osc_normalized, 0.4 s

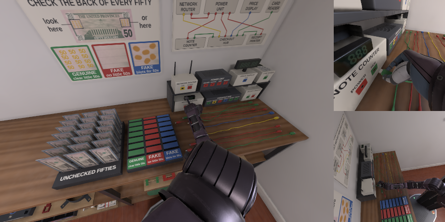R 309 -666 46, 49 -39 -78, -61 -80 1, 5, tips 12 26 104, 13 51 105, 6 38 52, -9 36 47, -18 35 42. Base. Head -52 45. Camera 100 -67 623, 44 -56 -71, -79 -61 0

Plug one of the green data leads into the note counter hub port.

[0.018, -0.016, -0.005, 0.007, 0.061, 0.088, 1.00, -0.008, -0.003, 0.006, 0.000, 0.000, 0.000, 0.000, 0.000, 0.000, 0.000, 0.000, 0.000, 0.000, 0.000, 0.000, 0.000, 0.000, 0.000, 0.000, 0.000]
